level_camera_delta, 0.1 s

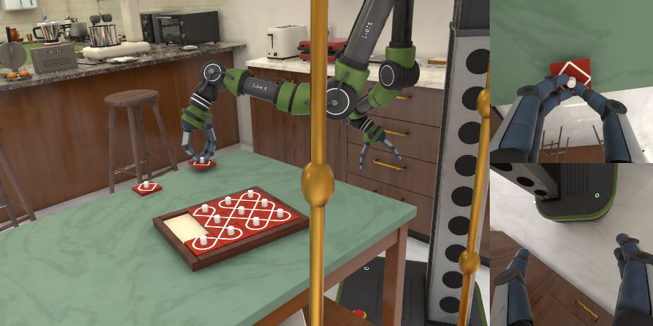R 494 682 1644, 17 90 -41, -93 28 23, 126, tips 0 -75 146, 12 74 147, -12 74 147. L -160 446 1215, 0 100 0, -90 0 -45, 2, tips 0 11 145, 12 -12 148, -12 -5 145. Base. Camera 1293, -3 36 93, 100 7 0

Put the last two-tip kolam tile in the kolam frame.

R500500500500500500500 L498463472500488500498t500495499i500508497m500500500 B500500500
